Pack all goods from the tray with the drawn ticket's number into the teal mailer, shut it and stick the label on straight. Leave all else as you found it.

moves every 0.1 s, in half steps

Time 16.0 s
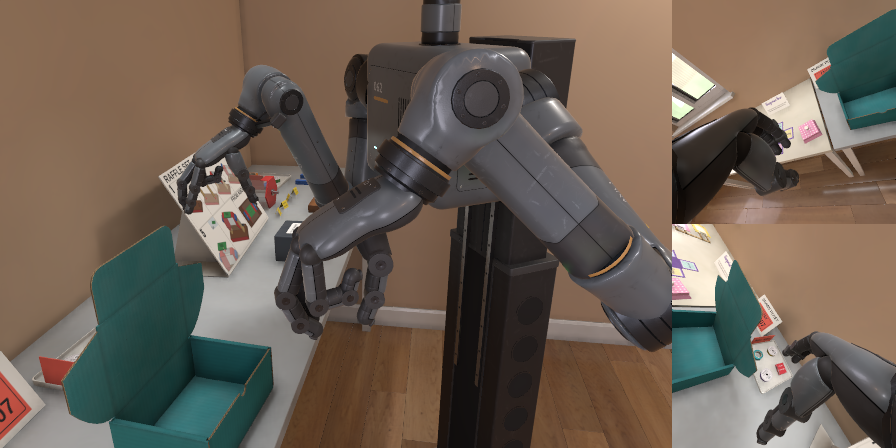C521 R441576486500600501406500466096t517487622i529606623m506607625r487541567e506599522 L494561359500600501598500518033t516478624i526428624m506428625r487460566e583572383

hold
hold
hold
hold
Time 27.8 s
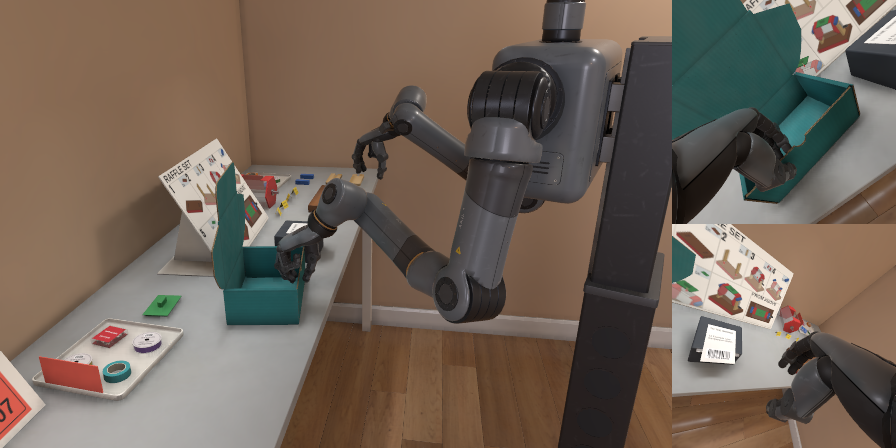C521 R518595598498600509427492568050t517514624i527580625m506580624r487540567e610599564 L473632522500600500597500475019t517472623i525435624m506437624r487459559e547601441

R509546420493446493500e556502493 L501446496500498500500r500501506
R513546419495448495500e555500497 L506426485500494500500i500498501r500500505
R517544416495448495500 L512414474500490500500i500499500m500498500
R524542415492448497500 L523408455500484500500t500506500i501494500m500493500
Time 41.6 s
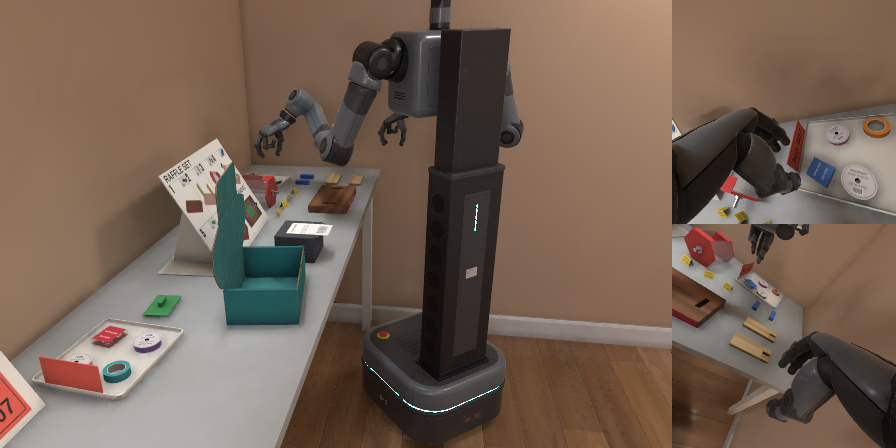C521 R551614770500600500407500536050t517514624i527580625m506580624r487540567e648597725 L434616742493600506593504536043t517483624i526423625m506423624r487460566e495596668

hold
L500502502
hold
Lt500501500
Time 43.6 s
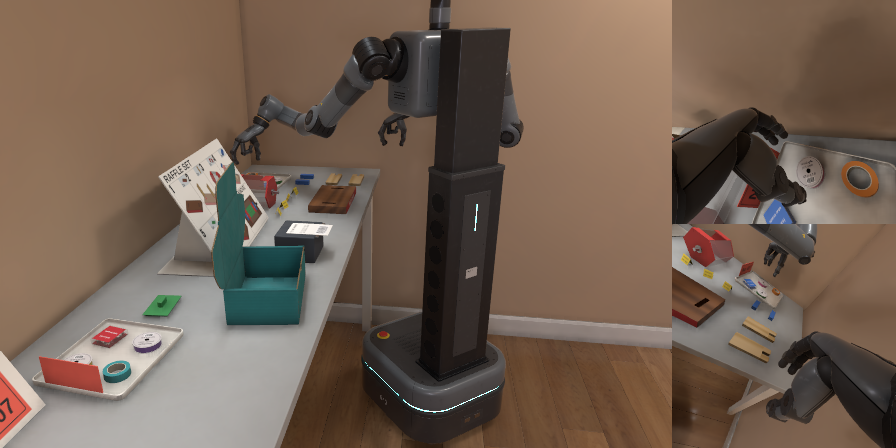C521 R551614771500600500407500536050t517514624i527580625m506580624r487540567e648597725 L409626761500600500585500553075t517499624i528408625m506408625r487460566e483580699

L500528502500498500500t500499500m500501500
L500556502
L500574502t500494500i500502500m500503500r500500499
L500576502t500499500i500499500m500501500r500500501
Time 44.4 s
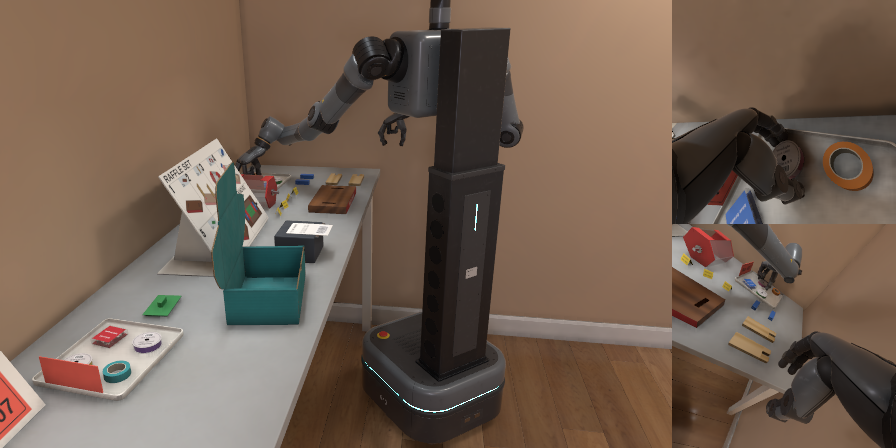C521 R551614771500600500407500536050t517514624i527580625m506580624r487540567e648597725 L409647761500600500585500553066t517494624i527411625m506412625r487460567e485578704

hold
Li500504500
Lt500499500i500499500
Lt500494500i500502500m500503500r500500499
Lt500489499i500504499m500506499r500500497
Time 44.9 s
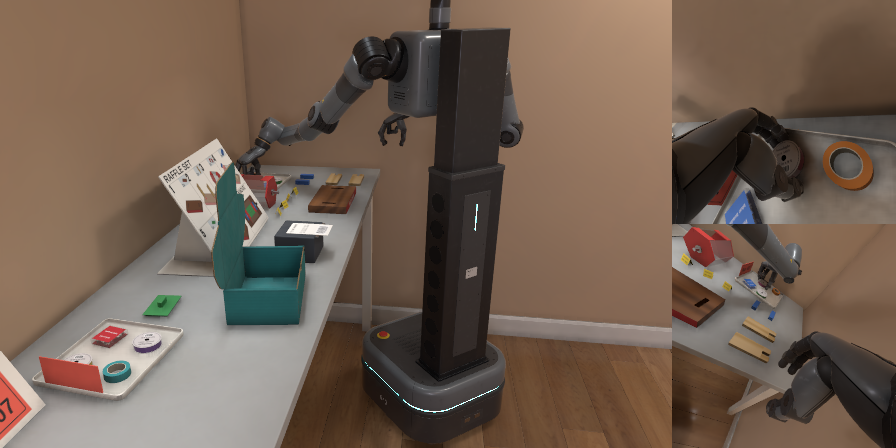C521 R551614771500600500407500536050t517514624i527580625m506580624r487540567e648597725 L409647761500600500585500553059t517490624i527413625m506416625r487460567e485578704

Lt500487499i500507500m500507499
L498502498t500488499i500506500m500507499r500500497
Lt500489499i500506500m500509499r500500497
Lt501488499m500510499r500500497
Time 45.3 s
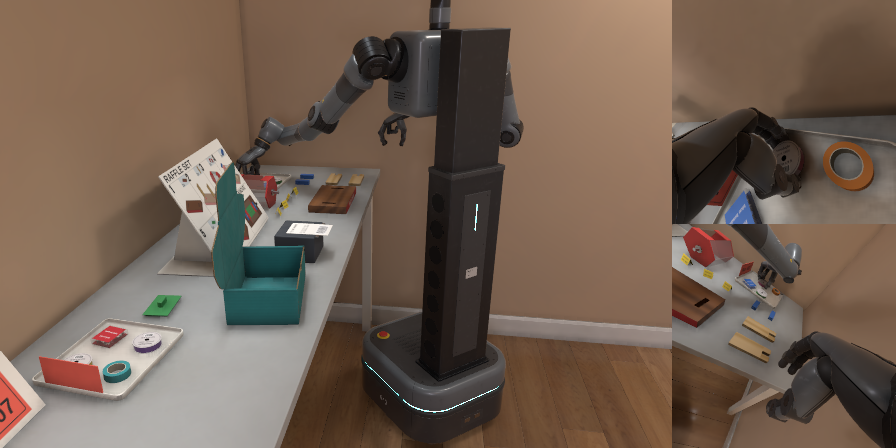C521 R552614771500600500407500536050t517514624i527580625m506580624r487540567e648597725 L409647761500600500585500553050t517485623i527419625m506419624r487459563e485578704

Li500506500r500500497
Lt501487498r500500497
L500498500
L498490500i500504499r500499497
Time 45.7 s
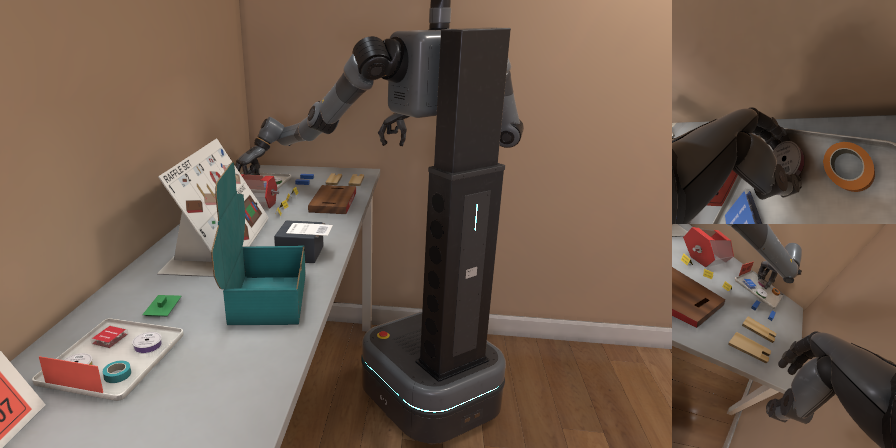C521 R551614771500600500407500536050t517514624i527580625m506580624r487540567e648597725 L409647761500600500585500553049t517485623i527420625m506419625r487459559e485578704

L498474500
L503450496500502502500
L511428492500506502500r500499499
L526412478500514502500
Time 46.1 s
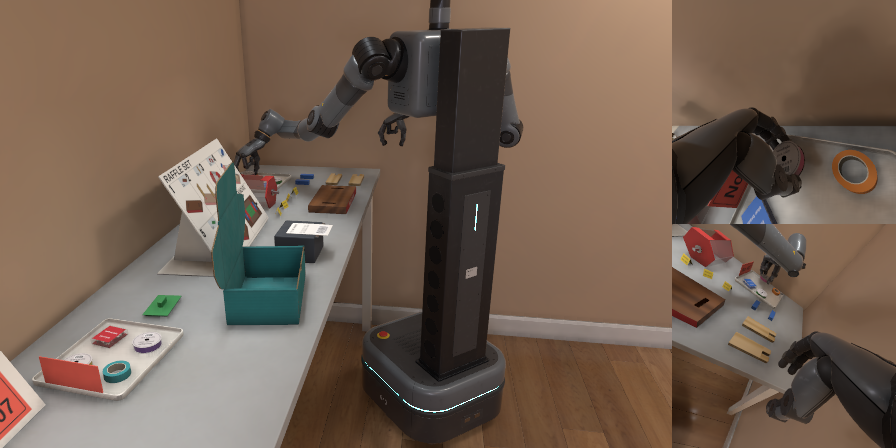C521 R551614771500600500407500536050t517514624i527580625m506580624r487540567e648597725 L409637760499600500586501552049t517485623i527420624m506419625r487458557e485582699

L539404458501520504500e521552420
L549406431501522508500
L553414411503520509500
L551428397505516509500
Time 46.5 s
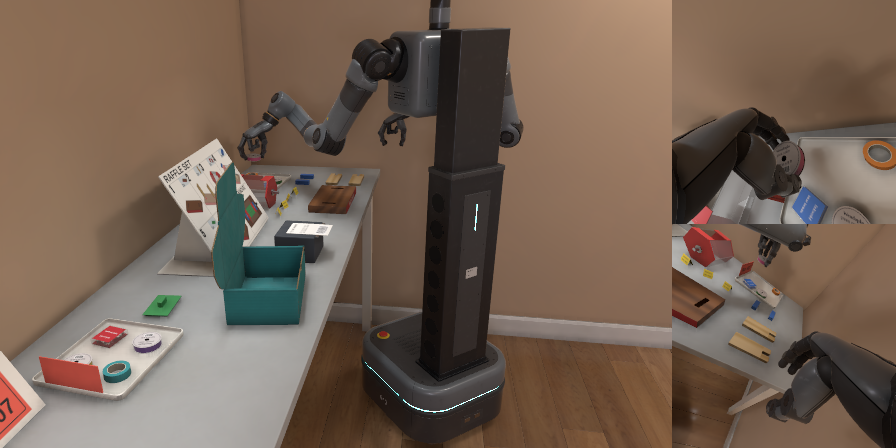C521 R551614771500600500407500536050t517514624i527580625m506580624r487540567e648597725 L419618747494600503592505538049t517485623i527420624m506419625r486458557e490593679

L547442386505510509500
L543458379503502509500e544520390
L542472375503496507500e550512390
L540484373502490502500e558504400
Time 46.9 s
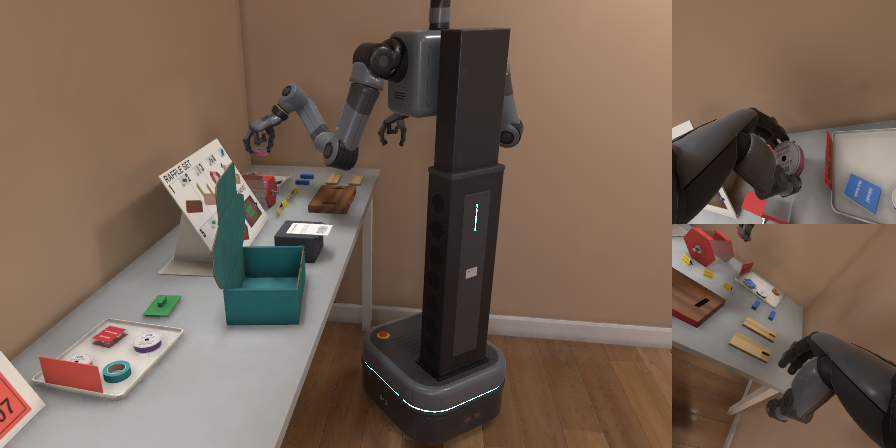C521 R551614771500600500407500536050t517514624i527580625m506580624r487540567e648597725 L428608722487599507593509536049t517485623i527420624m506419625r486458557e500598654

L539494370500486500500e565498407
L537502370498480500500e568492416
L537506372495476495500e569488426
L533512372493474491500e569482438
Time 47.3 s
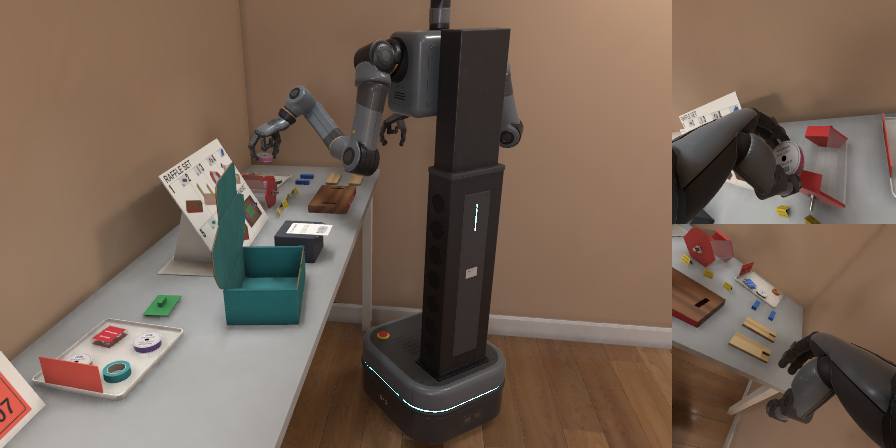C521 R551614771500600500407500536050t517514624i527580625m506580624r487540567e648597725 L436608694487599505587509548049t517485623i527420624m506419625r486458557e515596636

L527518371494474489500e567480446
L520524372494472487500e562480453
L514526373492474487500e548474453
L511526370494476485500e538470453
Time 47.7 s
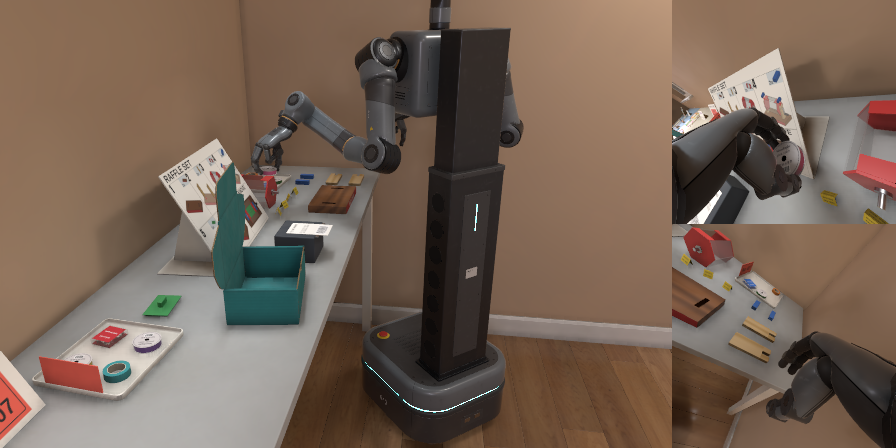C521 R552614771500600500407500536050t517514624i527580625m506580624r487540567e648597725 L441613665496600499577504564049t517485623i527420624m506419625r486458557e528591624

L507524369497476481500e535472461
L509518370501478482500e531468460
L511514370503480484500e527450444
L519508369504484485500e535446447
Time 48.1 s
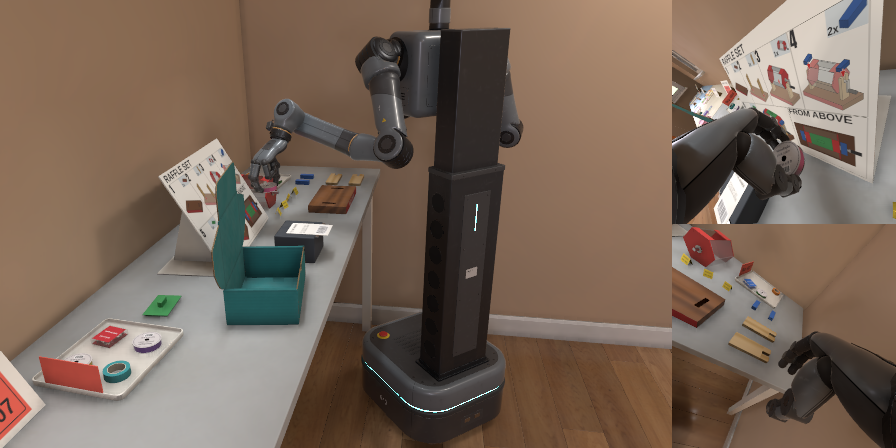C521 R551614771500600500407500536050t517514624i527580625m506580624r487540567e648597725 L443617636510600500565493576049t517485623i527420624m506419625r486458557e535583614

L529500369506486487500e548456465
L539496370507488491500e563468486
L546490376507490497500e567474499
L552490379506494501500e570468503
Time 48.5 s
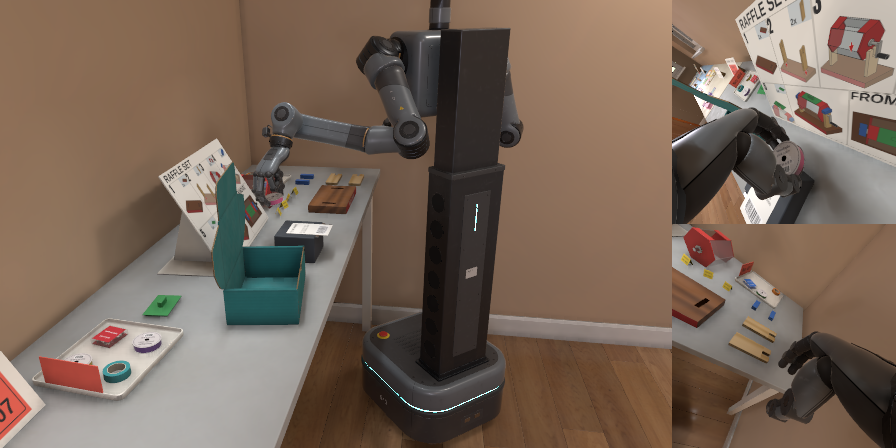C521 R551614771500600500407500536050t517514624i527580625m506580624r487540567e648597725 L451617608516598508557484581049t517485623i527420624m506419625r486458557e548575610

L552492379504498503500e565474510
L546494374501500506500e556478515
L540500375501504508500e547462497
L526504373498510510500e531454483
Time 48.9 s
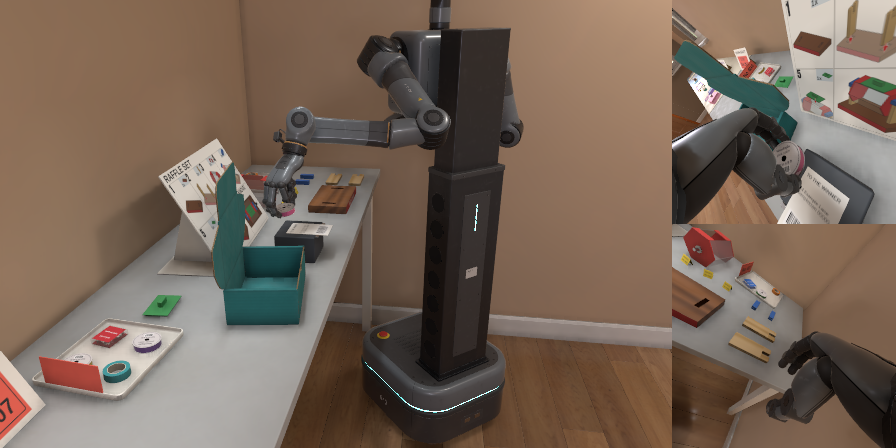C521 R551614771500600500407500536050t517514624i527580625m506580624r487540567e648597725 L462616581512599511558484580049t517485623i527420624m506419625r486458557e560568611

L511504368494514513500e510478489
L495508368490520515500e482518501
L482512374488524514500e456544507
L476514395488522510500e446546506
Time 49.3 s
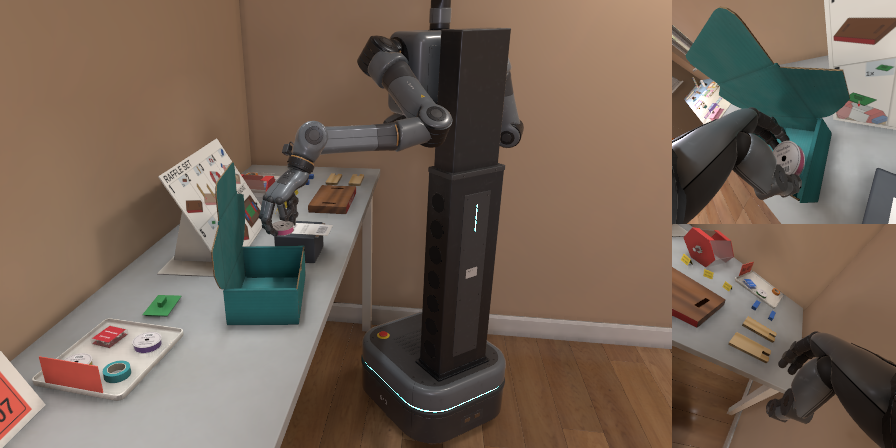C521 R552614771500600500407500536050t517514624i527580625m506580624r487540567e648597725 L462618552503600504569494572049t517485623i527420624m506419625r486458557e557569609

L477512426491518509500e449536504
L486508463493512505500e469522503
L494502489e488510502
hold
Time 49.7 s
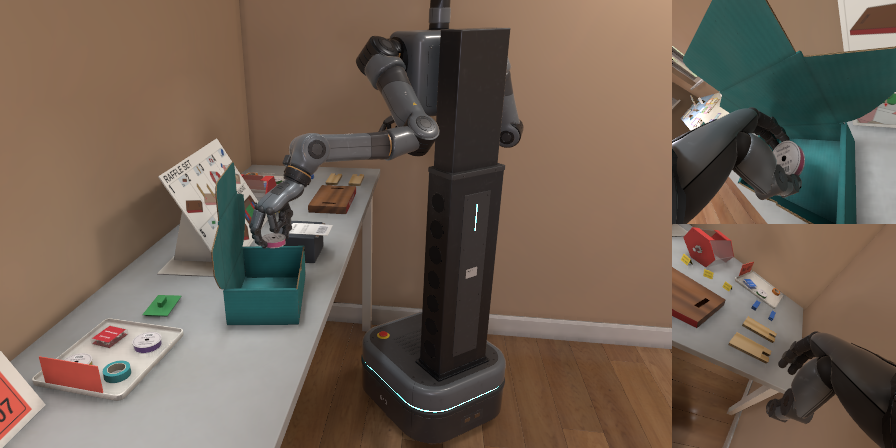C521 R551614771500600500407500536050t517514624i527580625m506580624r487540567e648597725 L459620542500600500576500565049t517485623i527420624m506419625r486458557e550574610

hold
hold
hold
L500502502
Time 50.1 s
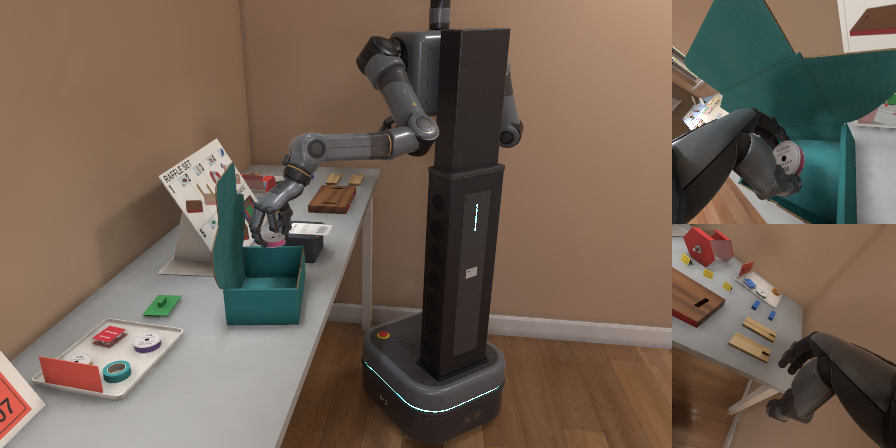C521 R551614771500600500407500536050t517514624i527580625m506580624r487540567e648597725 L458620542500600500576500565049t517485623i527420624m506419625r486458557e550574610

L499502504
hold
hold
hold
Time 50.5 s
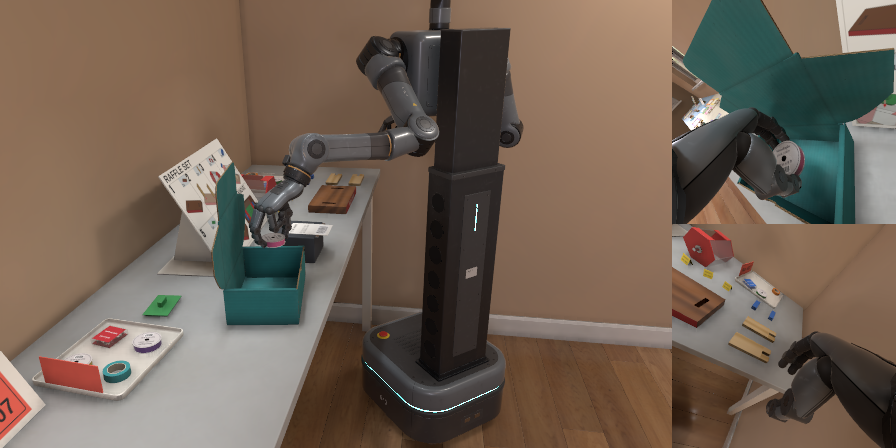C521 R551614771500600500407500536050t517514624i527580625m506580624r487540567e648597725 L458620543500600500576500565049t517485623i527420624m506419625r486458557e550574610

L496520497
L493542495
L489566492
L489582492502500500500
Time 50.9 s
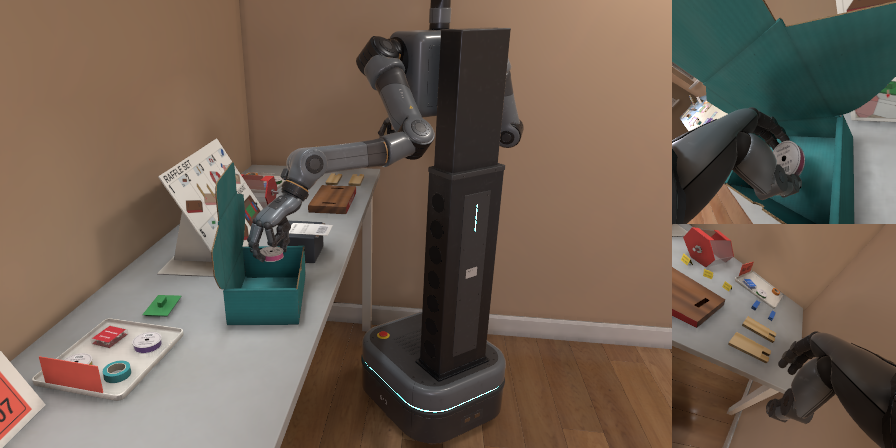C521 R551614771500600500407500536050t517514624i527580625m506580624r487540567e648597725 L457631542500600500576500565049t517485623i527420624m506419625r486458557e547576611

L493582495
L496572497
L500556498
L500540498t500490499i500503500m500507498
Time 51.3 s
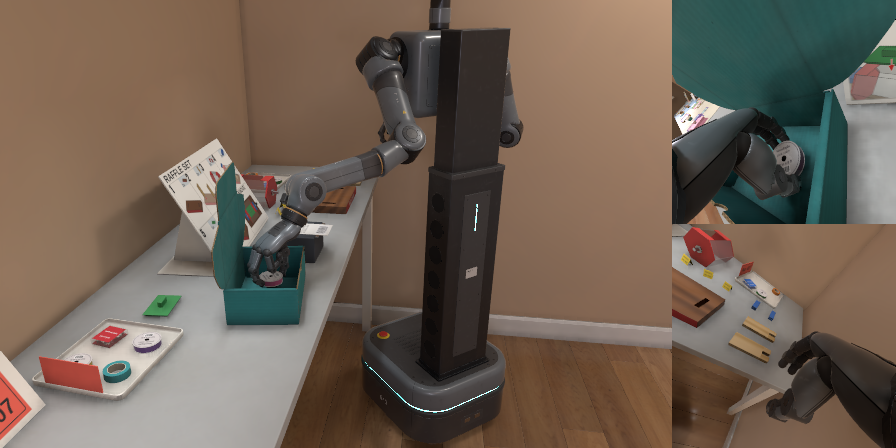C521 R551614771500600500407500536050t517514624i527580625m506580624r487540567e648597725 L456645541500600501576499565049t517485623i527420624m506419625r486458557e542580613

L500524500t500497500i500501500m500502500
Lt500501500i500499500m500499500
L500498500t500501500i500499500m500499500
L500488500t500502500i500498500m500498500
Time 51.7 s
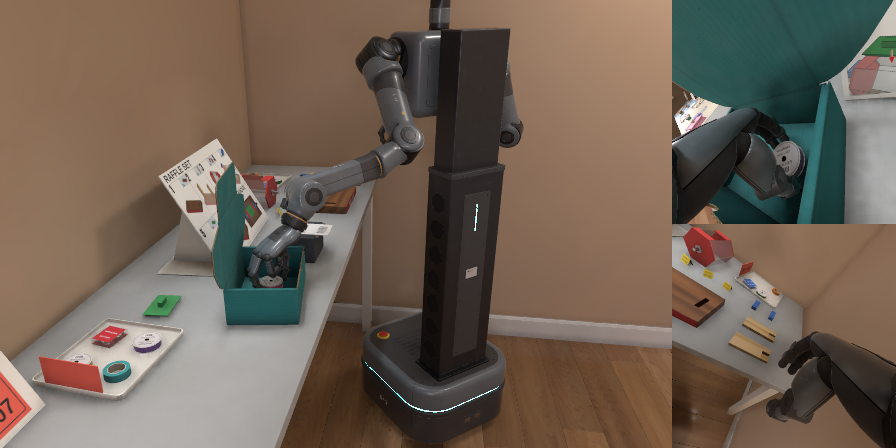C521 R551614771500600500407500536050t517514624i527580625m506580624r487540567e648597725 L456647541500600501576500565053t517487623i527418624m506418625r486458557e541581613

L502466500t500502500i500497500m500498500
L506444503t500506500i501494500m500495500r500501502
L509420506t500509500i501493500m500493500r500501505
L515404510500502498500t500507500r500502506
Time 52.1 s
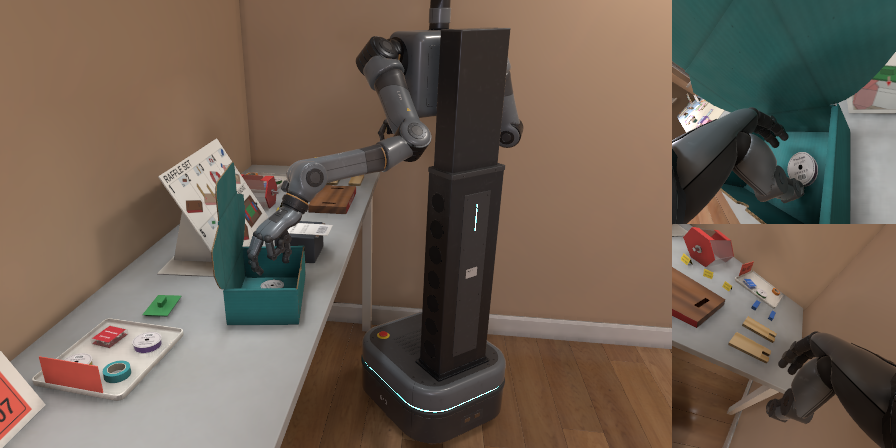C521 R551614771500600500407500536050t517514624i527580625m506580624r487540567e648597725 L457633542500600500576500565066t517494624i527412625m506412625r487459560e546578612

L519408531500512498500r500501506
L523428560500522498500r500501505e553484512
L524448593501534496500e569464509
L519464621501546494500r500500502e582426491
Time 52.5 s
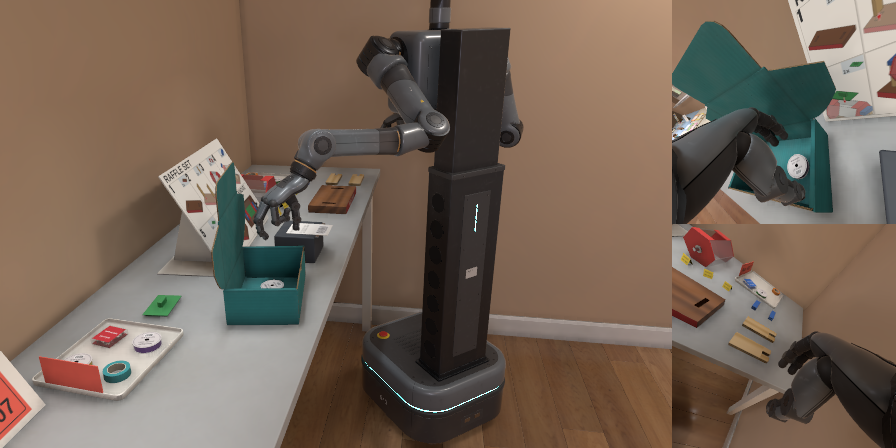C521 R551614771500600500407500536050t517514624i527580625m506580624r487540567e648597725 L462618557502600499587499549069t517496624i527410624m506410625r487460566e558572613

L511476631503550492500e567422484
L501480632506550491500e537456496
L487480632506550489500e509486497
L475482632506550487500e490496488
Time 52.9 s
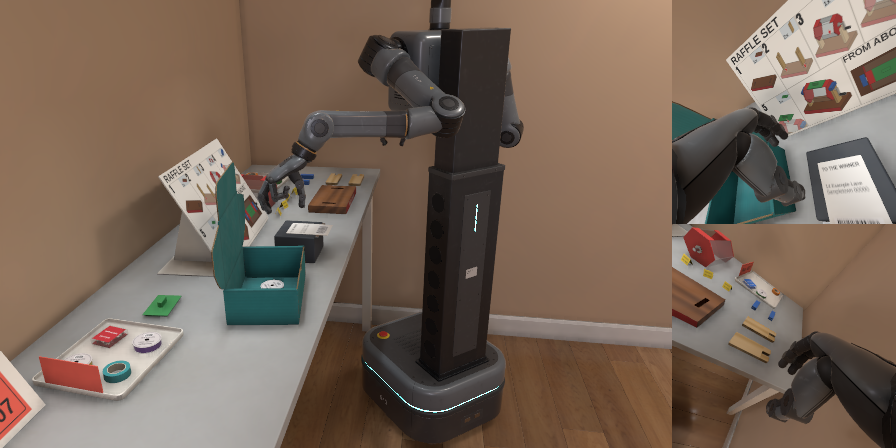C521 R552614771500600500407500536050t517514624i527580625m506580624r487540567e648597725 L461613584508600499599492514070t517497624i527410624m506410625r487460566e568562611

L465484630506550487500e471506481
L461484630506548487500e449540492
L460484627508548487500e428574509
L458486625508548487500e415572511
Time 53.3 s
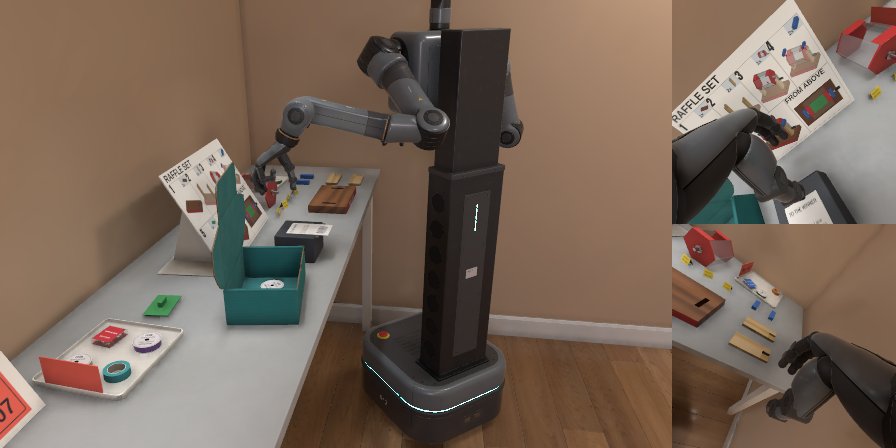C521 R552614771500600500407500536050t517514624i527580625m506580624r487540567e648597725 L453609612517599500596484478070t517497624i527410624m506410625r487460566e558570610

L456488625508548489500e414542494
L460490625510548489500e414518480
L466490626511548492500e412512482
L470492625511548494500e412512492
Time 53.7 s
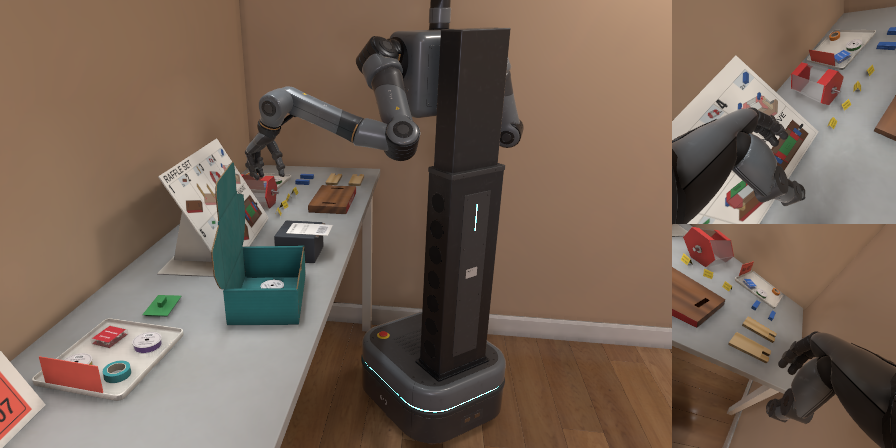C521 R551614771500600500407500536050t517514624i527580625m506580624r487540567e648597725 L445606640523597499580480444070t517497624i527410624m506410625r487460566e539576608

L472494627513548496500
L475494630512546498500
L479496630512546502500
L482496629514548504500
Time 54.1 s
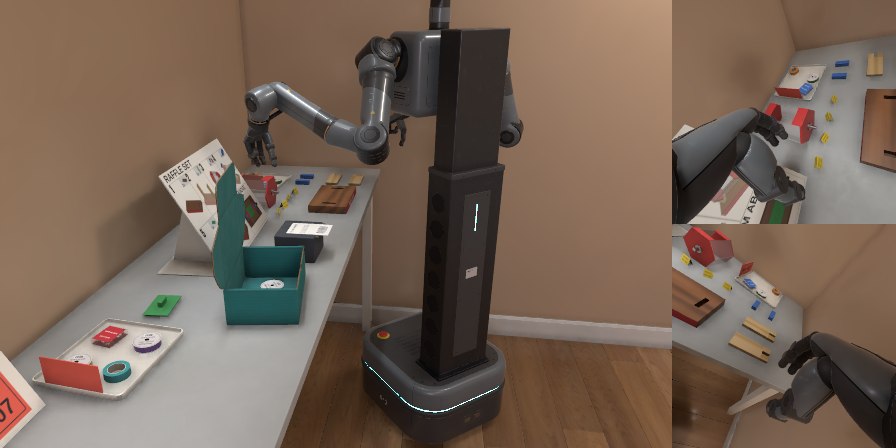C521 R551614771500600500407500536050t517514624i527580625m506580624r487540567e648597725 L439605668523597498555486417070t517497624i527410624m506410625r487460566e519579610

L484498629513546506500
L484500629511544508500
L483502631509540509500
L484504629508532511500e426516559
